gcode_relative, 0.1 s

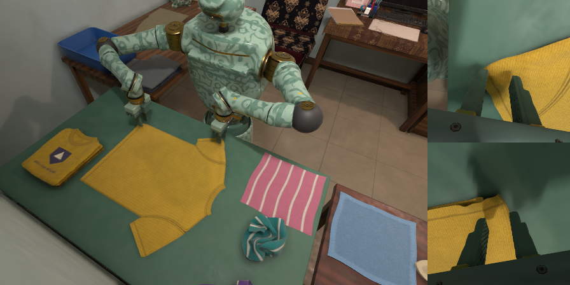R 456 -223 796, 0 0 -100, -100 -4 0, 28. L 365 127 797, 1 1 -100, 100 -4 1, 29. Base. Camera 962 391 1541, -57 -29 -77, -48 87 3

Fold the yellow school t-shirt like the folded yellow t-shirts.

G4 P0
